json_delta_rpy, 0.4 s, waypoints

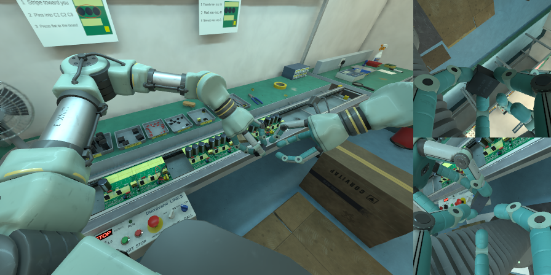R 446 -31 364, -1 71 -71, 1 -71 -71, 35, tips 0 -25 147, 22 13 146, -22 13 146. L 447 18 331, 1 -72 -70, 87 -34 35, 31, tips 0 25 146, 19 -10 146, -21 -11 146. Base. Head 22 42. Camera 73 45 672, 70 27 -66, 38 -93 2

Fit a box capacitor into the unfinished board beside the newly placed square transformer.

{"right": {"position": {"x": -5.4, "y": -6.4, "z": 3.8}, "rotation": {"roll": 0.4, "pitch": -0.1, "yaw": 0.0}, "grip": 0.25, "thumb": {"thumb_x": 0.0, "thumb_y": -0.1, "thumb_z": 0.0}, "index": {"index_x": 0.1, "index_y": 0.0, "index_z": -0.1}, "middle": {"middle_x": -0.1, "middle_y": 0.0, "middle_z": -0.1}}, "left": {"position": {"x": -5.3, "y": -6.7, "z": 3.6}, "rotation": {"roll": 0.4, "pitch": -0.4, "yaw": -0.2}, "grip": 0.11, "thumb": {"thumb_x": -1.0, "thumb_y": -13.2, "thumb_z": -5.7}, "index": {"index_x": -7.2, "index_y": 6.0, "index_z": -3.3}, "middle": {"middle_x": 12.9, "middle_y": 12.9, "middle_z": -7.9}}, "base": {"forward": -7.1, "left": -10.3, "turn_left": 4.0}}
